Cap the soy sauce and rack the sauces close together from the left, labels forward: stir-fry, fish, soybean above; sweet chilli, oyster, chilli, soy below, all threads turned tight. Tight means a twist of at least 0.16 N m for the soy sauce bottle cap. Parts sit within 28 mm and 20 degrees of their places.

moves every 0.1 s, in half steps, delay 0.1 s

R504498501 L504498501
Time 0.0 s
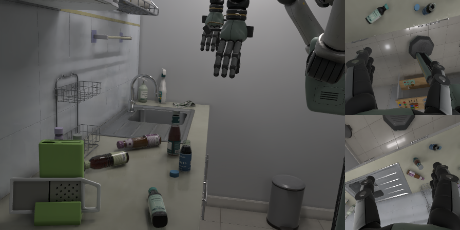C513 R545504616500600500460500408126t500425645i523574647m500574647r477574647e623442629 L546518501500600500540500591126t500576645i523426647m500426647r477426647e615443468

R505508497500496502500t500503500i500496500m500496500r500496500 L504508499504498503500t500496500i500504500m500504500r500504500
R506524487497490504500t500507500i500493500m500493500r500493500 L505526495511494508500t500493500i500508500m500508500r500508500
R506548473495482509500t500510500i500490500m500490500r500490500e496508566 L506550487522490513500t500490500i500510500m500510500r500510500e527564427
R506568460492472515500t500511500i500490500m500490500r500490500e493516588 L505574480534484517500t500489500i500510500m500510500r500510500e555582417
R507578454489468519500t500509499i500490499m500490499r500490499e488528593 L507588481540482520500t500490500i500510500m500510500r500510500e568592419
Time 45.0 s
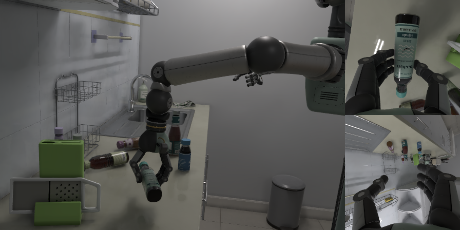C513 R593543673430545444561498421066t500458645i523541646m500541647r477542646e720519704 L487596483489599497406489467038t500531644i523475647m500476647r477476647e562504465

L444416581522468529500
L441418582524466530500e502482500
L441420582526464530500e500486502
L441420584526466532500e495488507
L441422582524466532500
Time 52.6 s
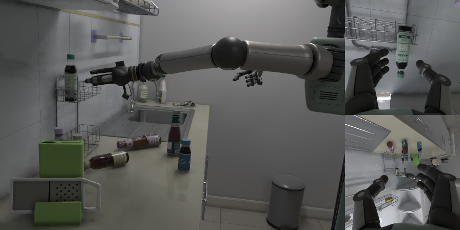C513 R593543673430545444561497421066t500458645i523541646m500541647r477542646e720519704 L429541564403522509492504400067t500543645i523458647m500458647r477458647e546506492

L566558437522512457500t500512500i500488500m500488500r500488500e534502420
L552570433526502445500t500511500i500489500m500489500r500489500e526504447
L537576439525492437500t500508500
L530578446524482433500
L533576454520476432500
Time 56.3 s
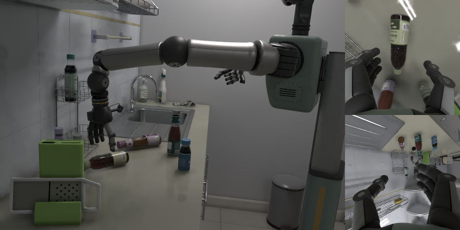C513 R567543681426546451554497416066t500458645i523541646m500541647r477542646e698519700 L440597547510599507565499424098t500559645i523443647m500443647r477443647e502507521

hold
hold
hold
hold
hold
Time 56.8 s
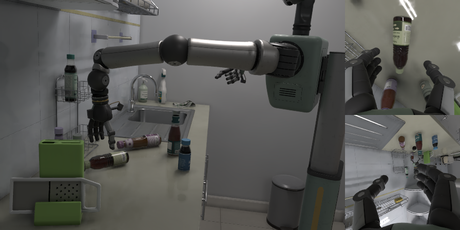C513 R569543681425545451554498416066t500458645i523541646m500541647r477542646e698519701 L441596548510599507564499424098t500559645i523443647m500443647r477443647e503508523

hold
hold
hold
hold
L504514501t500496500i500502500m500503500r500502500
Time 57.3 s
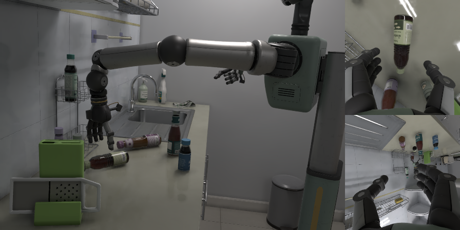C513 R568543681426545451554498416066t500458645i523541646m500541647r477542646e698519701 L441596548510599507564499424098t500559645i523443647m500443647r477443647e503508522

L504532503t500492500i500505500m500506500r500506500e500510500
Re497498506 L508554503502500502500t500489500i500509500m500510500r500509500e501520494
L510564501504498503500t500490500i500511500m500511500r500511500
L508562501i500511500m500512500r500511500
L508556499t500495500i500511500m500512500r500511500
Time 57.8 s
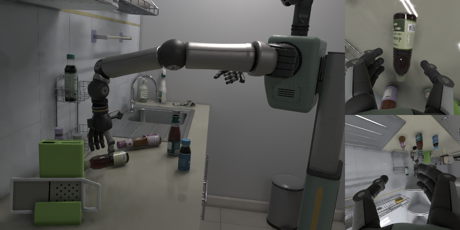C513 R568543682426545451554497416066t500458645i523541646m500541647r477542646e698519701 L442609549509599509565501424078t500549645i523452647m500453647r477452647e503514521

L506530503t500495500i500511500m500512500r500511500
L504514501t500494500i500511500m500512500r500512500
Lt500493500i500512500m500510500r500512500
Lt500492500i500505500m500501500r500505500
Lt500490500i500506500m500498500r500500499
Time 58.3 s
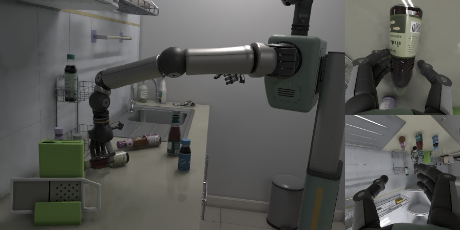C513 R568543682426545451554497416066t500458645i523541646m500541647r477542646e698519701 L442615549508599509565501424056t500542645i523468647m500468647r477468647e503517521

Lt500489500i500501500
Lt500496499i500504499m500505499r500504499
Lt500490497i500510497m500511498r500510498
Lt500482494i500516496m500515497r500515497
Lt500479494i500515496
